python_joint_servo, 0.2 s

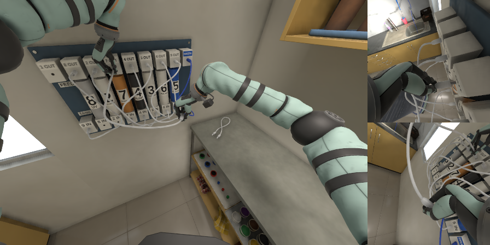R joints 85 34 -56 84 118 -82 13, 481 38 1199, -1 0 -100, 23 97 0, 0, tips 10 36 102, 15 41 103, 5 37 53. L joints 126 47 -118 48 -117 138 -71, 561 311 1359, 45 -1 -89, 71 -60 37, 0, tips 12 -32 105, 21 -42 106, 3 -39 105. Torso joints 362. Base. Head 4 38. Camera 93 6 1504, 77 5 -64, 7 -100 0
right.servo_j([1.480, 0.596, -0.970, 1.474, 2.064, -1.436, 0.221])
right.gripper.move(0.000)
right.move_thumb(0.010, 0.036, 0.102)
right.move_index(0.015, 0.041, 0.103)
right.move_middle(0.005, 0.037, 0.053)
left.servo_j([2.203, 0.824, -2.061, 0.841, -2.043, 2.407, -1.238])
left.gripper.move(0.000)
left.move_thumb(0.012, -0.032, 0.105)
left.move_index(0.021, -0.042, 0.106)
left.move_middle(0.003, -0.039, 0.105)
torso.move(0.362)
base.move(0.000, 0.000, 0.000)
head.move(0.069, 0.662)

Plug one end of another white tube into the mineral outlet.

right.servo_j([1.480, 0.595, -0.970, 1.472, 2.064, -1.436, 0.219])
right.move_thumb(0.017, 0.057, 0.091)
right.move_index(0.019, 0.022, 0.092)
left.servo_j([2.200, 0.822, -2.059, 0.837, -2.045, 2.402, -1.238])
left.move_thumb(0.015, -0.053, 0.096)
left.move_index(0.016, -0.028, 0.100)
left.move_middle(0.004, -0.033, 0.102)
